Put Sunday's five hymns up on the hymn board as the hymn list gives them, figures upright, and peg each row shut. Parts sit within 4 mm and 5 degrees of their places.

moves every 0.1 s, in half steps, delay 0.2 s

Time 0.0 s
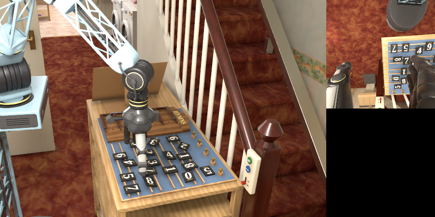C528 R484676502500600501480499598152t500408676i530590678m500590678r470590678e399531524

hold
Ri500503499r500503499
Ri500513494r500513494
Ri500520490r500520490
Ri500528482r500528482
Ri500522485r500522485
Ri500515489r500515489
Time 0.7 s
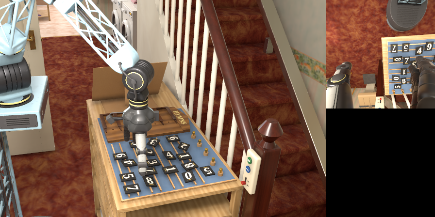C528 R484676502500600501480499598152t500408676i530605672m500590678r470605672e399531524

Ri500508494r500508494
hold
hold
R498498507500502500500t500504500m500497500
R494496518500504497500t500507500m500493500
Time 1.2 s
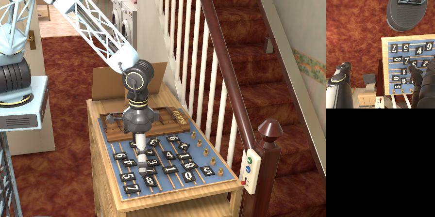C528 R484676502500600501480499598152t500407676i530624658m500590678r470624658e399531524

R486492537500508497500t500510500m500490500
R479490556501510494500t500511500m500489500
R472486580501512494500t500510499m500490499
R466482600501512494500t500508499m500490499
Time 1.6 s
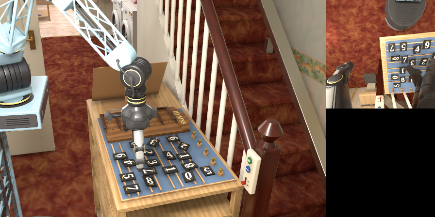C528 R482675508502600501485499599139t500417676i530624658m500580679r470624658e397528529

R460478612501514494500t500507499m500490499
R459476618502514496500t500506500m500489500
R458476619502514496500t500507500m500489500
R459478621502514493500t500507500m500488500
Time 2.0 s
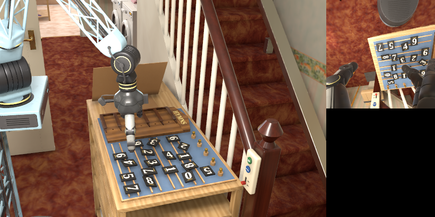C528 R474671530506600500495500600117t500426676i530624658m500567678r470624658e388520544

R459478621502514493500t500508500m500488500
R459478621501512494500t500509500m500488500
R458478619502512496500t500509500m500488498
R456480621502514496500t500509500m500488492
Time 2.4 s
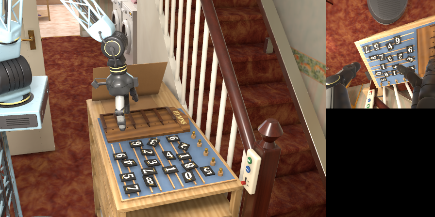C528 R466666554511599499505500600096t500434676i530624658m500553678r470624658e377515560

R456480621502514496500t500509500m500488487
R458482622501514494500t500509500m500489485
R458484622501514494500t500510500m500496493
R456484621502512496500t500510497m500497495
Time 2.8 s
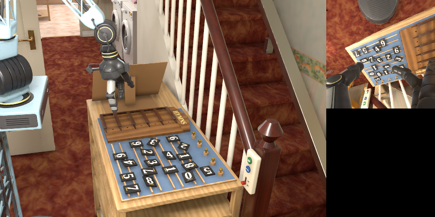C528 R458663576514599497514500599073t500442676i530624658m500539668r470624658e367513571

R456486621502512496500t500511492
R456486621502514496500t500511487e457502535
R458488614501512494500t500511484m500500499
R463490600502510496500t500508495i500500499m500496498r500500499
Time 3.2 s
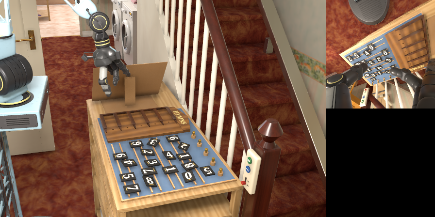C528 R449660600518598495524501597056t500455672i530624658m500534661r470624658e355513579

R468492591500510497500t500497502i500501499m500501499r500501499
R468490593500510497500t500498500m500501500
R462490608500512497500t500501496m500501500
R459492605502512496500t500498500m500501501e548498479
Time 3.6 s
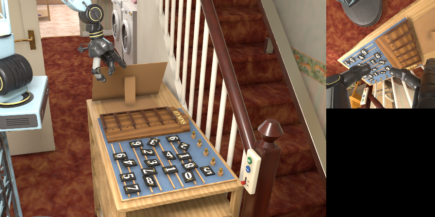C528 R440657622521597492533501594049t500461664i530621660m500533660r470621660e350513584

R467496589500510497500t500502496e572498468
R474498576500508497500t500501498i500503497r500503497e595502464
R476498571500508497500
R474496570500508497500
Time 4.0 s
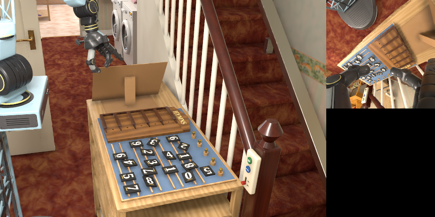C528 R432656641523597489541500591048t500463659i530622659m500534660r470623659e363513579

R475498564500506497500
R475498561499506498500
R475498564499506498500
R475498564499508498500
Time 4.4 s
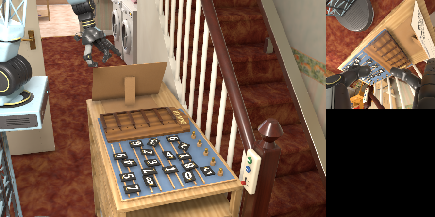C528 R428655653525596488544500590048t500464658i530622659m500534661r470622659e377515577

R473498566500508497500
R472498567500508497500
R470498571500508497500
R469498576497508497500
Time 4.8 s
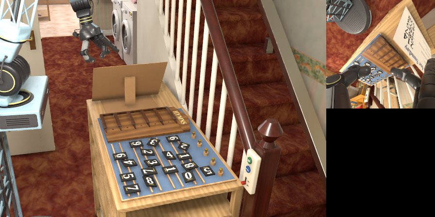C528 R422655666525596485550500587048t500464658i530622659m500534661r470622659e391519583

R466498579497508497500e551532566
R468498578499510496500e544532570
R471498572499512496500e533532569
R476498559499510496500
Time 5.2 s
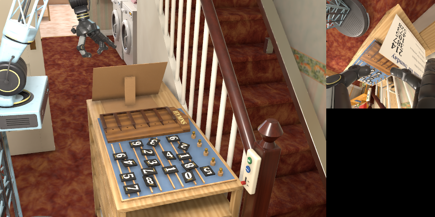C528 R415654684527595482556500583048t500464658i530622659m500534661r470622659e403526599

R482500541499506498500
R491500518
R498500504
hold
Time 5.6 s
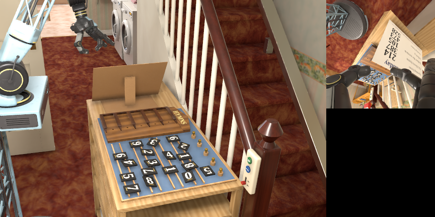C528 R412654693527594479560500580048t500464658i530622659m500534661r470622659e406530608

hold
R506500488501496502500
R513500474501492502500
R523500453504488505500
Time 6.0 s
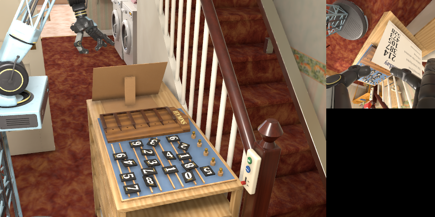C528 R411654693527594480560500580048t500464658i530622659m500534661r470622659e406530608

R530500439505486506500
R539502424505484506500e449462425
R546502417505484506500e422456432
R548506410504484507500e399456443
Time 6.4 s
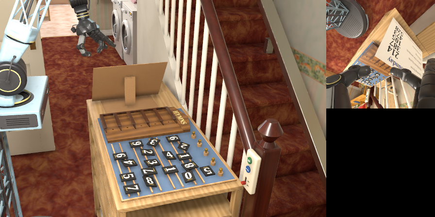C528 R417655683526595484553500585048t500464658i530622659m500534661r470622659e403526599

R554512405504484507500e395462457
R560518400505482509500e405472466
R563524397505482509500e436482469
R563532394505480509500
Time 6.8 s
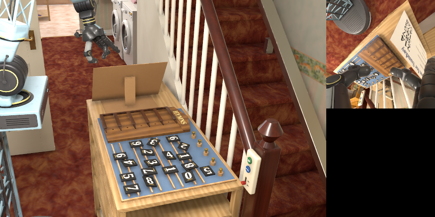C528 R428658662522597491540499592048t500464658i530622659m500534661r470622659e380516586

R566542394502480509500
R567550399502480509500
R567556404502480509500
R566562407502480509500
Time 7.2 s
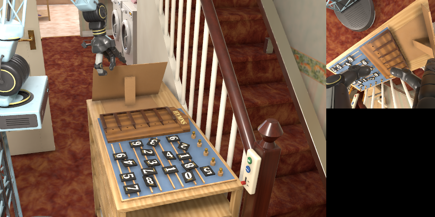C528 R442666641516599497527499596048t500464658i530622659m500534661r470622659e379515580

R566566410502480509500
R567572414502480509500
R567574417499480508500e606538450
R564576417499482508500
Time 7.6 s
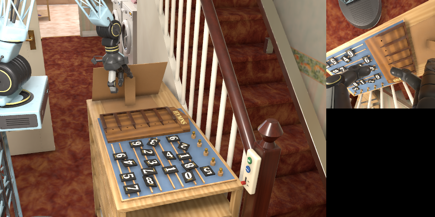C528 R453677625510599500514498599048t500464658i530622659m500534661r470622659e391518575

R565576419499482508500
R565576419501480507500
R564576420499480508500
R564578420499480508500
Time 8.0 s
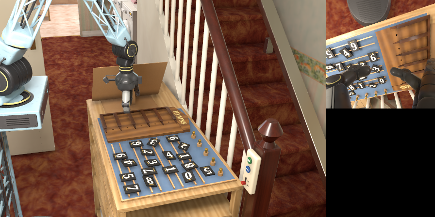C528 R468695607502600502499498600048t500464658i530622659m500534661r470622659e418531560

R563580423499480508500
R558578429499480508500
R546570442498482507500
R533558458497484505500
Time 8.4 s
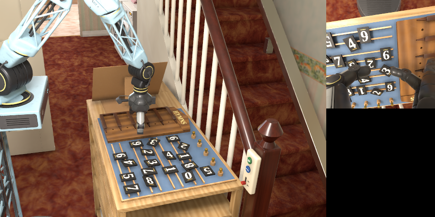C528 R481711591494600502484497599048t500464658i530622659m500534661r470622659e436546547

R519544476497488505500
R511530488497492503500
R505514496498496501500
hold
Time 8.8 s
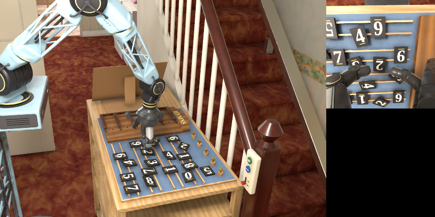C528 R486721585490600500476497597048t500464658i530622659m500534661r470622659e444555543

hold
hold
R501512502503500495500
R501524502507502489500
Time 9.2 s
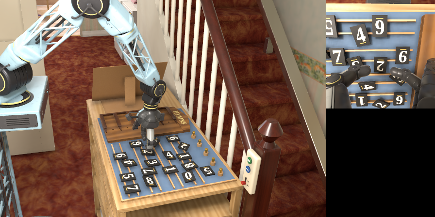C528 R486721585490599500475498597048t500464658i530622659m500534661r470622659e445556543

R501530502508502488500
R503530503507502489500
R501534502504502492500
R500536500502500496500
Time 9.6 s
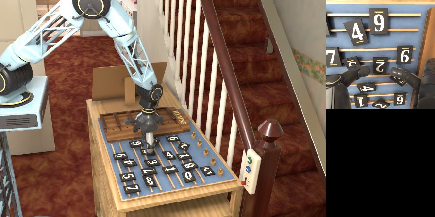C528 R486727586497600505476495597048t500464658i530622659m500534661r470622659e446557544

R500528500
R502514499
R500504500
hold
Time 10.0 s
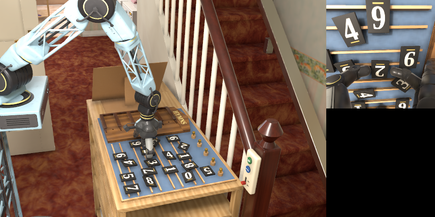C528 R487732586498600505476495597047t500464658i530622659m500534661r470622659e449560546

R500502500
Ri500503497m500499499r500503498
Rt500504500m500496499
Rm500496500
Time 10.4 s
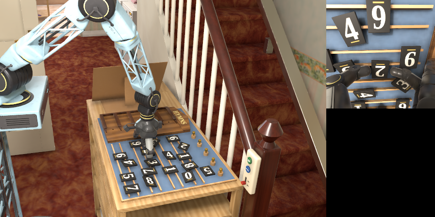C528 R487732586499600505476495597047t500464658i530622659m500534660r470623659e449560547

Ri500503497m500495500
Rt500504500m500495500
Rt500506500m500495500
Rm500495500
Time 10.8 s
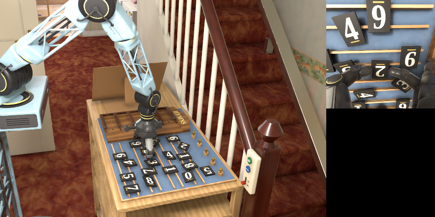C528 R487732586499600505476495597038t500468658i530621660m500529660r470624657e449560547

Rt500501500i500503497m500498499
Rt500502499i500501499m500494498r500496504
Ri500499501m500494497r500493506
Rt500503499i500497502r500493506
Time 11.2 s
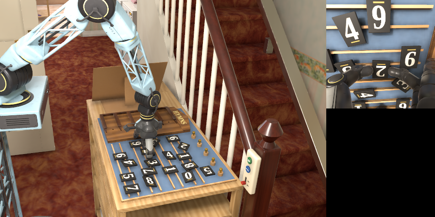C528 R487732586499600505476495597037t500469658i530621661m500529661r470624657e449560546

Ri500497502m500494498r500494505
Ri500496503m500493497r500492506
Rt500504498i500492505m500492497r500492506
Rt500505498i500492505r500492505
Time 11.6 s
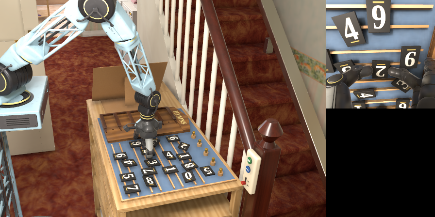C528 R487732586499600505476495597037t500469658i530616664m500529660r470616664e449560546

Ri500492505m500491497r500493505
R500498500t500504499i500492505m500492497r500492505
R500490500i500492505r500492505
R503474503500500500500i500492505m500493497r500494504
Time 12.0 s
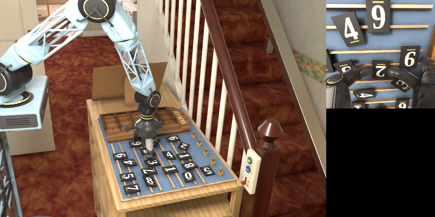C528 R487732586499600506476494597037t500469658i530607670m500528660r470611668e449560546

R507458512501498502500i500493504r500494503
R520456538503498500500r500496502
R534466567504498502500i500498501m500494498r500498501e506506501
R550482596504496502500r500497501
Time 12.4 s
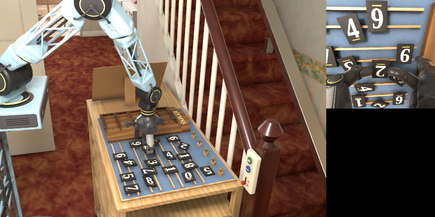C528 R488726587498600506475493597037t500468658i530599675m500528660r470603673e446557544

R558492610507496502500
R561498613507496502500
R559500614506498501500i500501499
R561502613506498501500
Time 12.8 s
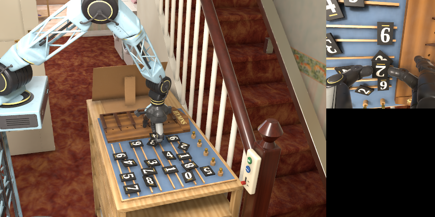C528 R499723610496599511473489596037t500469658i530598675m500528660r470599674e453563549

R558500613507496499500
R551502595507496499500
R541504575506498501500
R527508553506498501500
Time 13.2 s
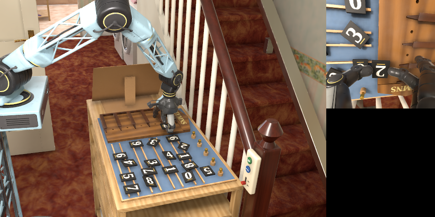C528 R510723630495599514471486595037t500469658i530599674m500528660r470599674e459571557

R518512535
R507510515
hold
R502498499
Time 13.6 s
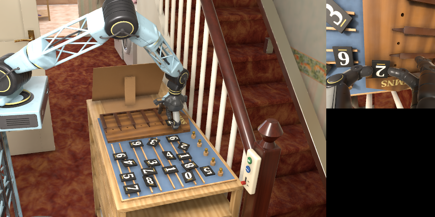C528 R515725640494599516470483594037t500469658i530599674m500528660r470599674e464579563

hold
hold
hold
R498512501
R500524503
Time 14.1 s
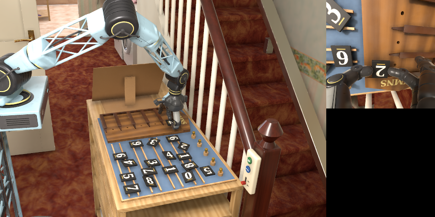C528 R515725640495599516470483594037t500469658i530599674m500528660r470599674e464578563

R501526504
R501518502t500502499i500501500m500496498r500501500
R498508501t500501500i500501500m500498500r500501500
Rt500499500i500499500m500501500r500499500
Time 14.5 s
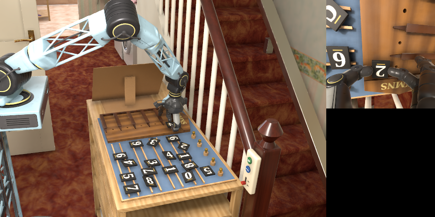C528 R515729641495598516470483594036t500469658i530599674m500528660r470599674e466581564

Ri500499500r500499500
Rt500498500m500502500
Rt500498500m500502500
Rt500496500i500499501m500504500
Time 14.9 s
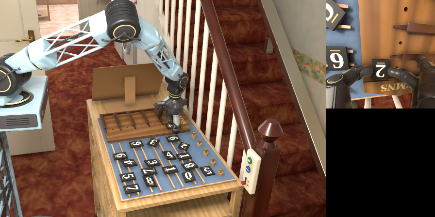C528 R515729641495598517470482594038t500468658i530600674m500529661r470600674e466581564

Rt500497500m500503500r500499501
Ri500498501
Rr500498501
Ri500498501
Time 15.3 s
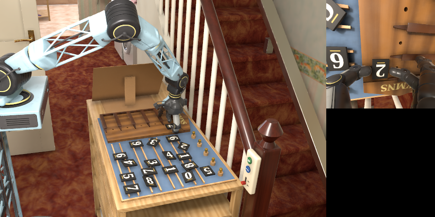C528 R515729641495598517470482594045t500465658i530600674m500533661r470599674e466581564

R498500504i500498501
R499500508
R497500515
R496500521
R494500528
R494500533
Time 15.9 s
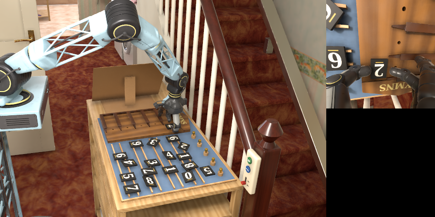C528 R515729643495598517470482594045t500465658i530599674m500533661r470599674e466581566

R489500540e503506526
R485500545
R487500541
R489500534
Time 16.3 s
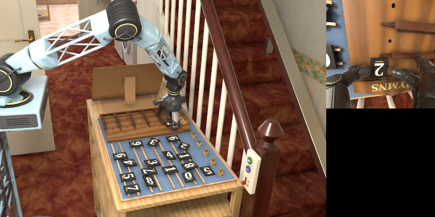C528 R513729649495598517470482594045t500465658i530599675m500533661r470599674e466582569

R492502525
R494500515
Rr500501500
hold
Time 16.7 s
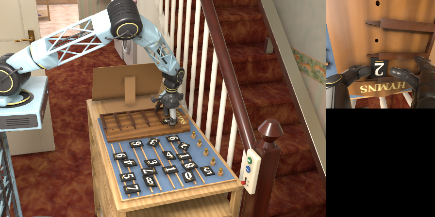C528 R511729656495598517470483594045t500465658i530599675m500533661r470599674e466582575

Ri500500499
Ri500500499r500499500
Rt500498500i500501500m500502500r500499500
R500490500
R501478494m500501500
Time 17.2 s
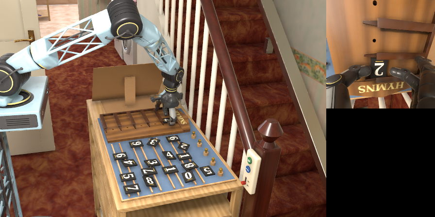C528 R511729657495598517470483594045t500465658i530598674m500533661r470600674e466582575

R502470470i500505497m500501500r500506497
R502470442t500501500i500515491r500514492
R503480412497500500500t500501500i500516490r500519488
R504490394i500516489r500518488
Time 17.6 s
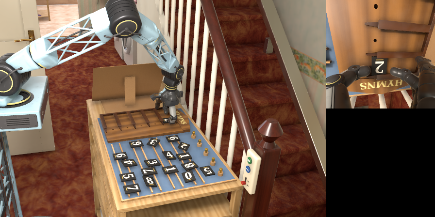C528 R511725653495599516470483594048t500463658i530602673m500534661r470601673e464578570

R502498385497500500500i500512491r500513490
R504500381497500500500i500509493
R505500383496500501500r500503497e482486427
R503500384496500501500i500502498r500505496e482490427
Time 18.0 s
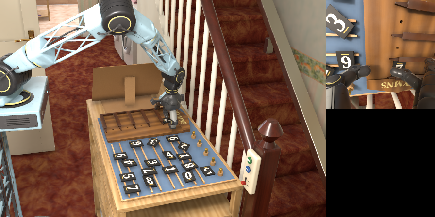C528 R512723632496599515470485594048t500464658i530621660m500535661r470622660e460573557

R503500384496500501500r500505496e478488432
R502500382496500498500r500505496e475488435
R503500384496500498500i500503497r500501499
R503500384
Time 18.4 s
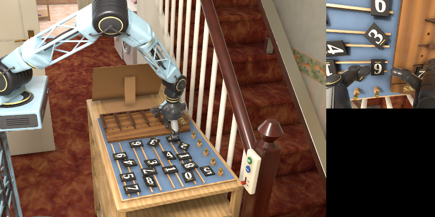C528 R512723608496599513470487594048t500464658i530622659m500535661r470624657e456571542

R505500383496502501500
R505500383494502499500
R503500384494500499500
R502500385
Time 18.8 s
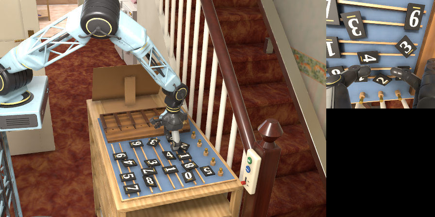C528 R513723587497599511470489595048t500464658i530622659m500535661r470625657e452570532

R502502395497500500500
R502506413497500500500e480506457
R502510442496500498500e490508472
R501510463
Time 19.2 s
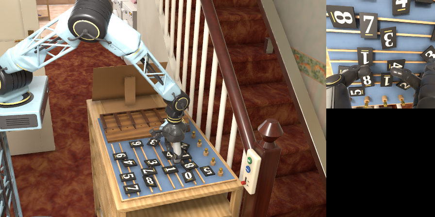C528 R514723562498600509470491595048t500464658i530622659m500535661r470625657e445570519

R502508483
R501502494
R500500500498500501500
hold
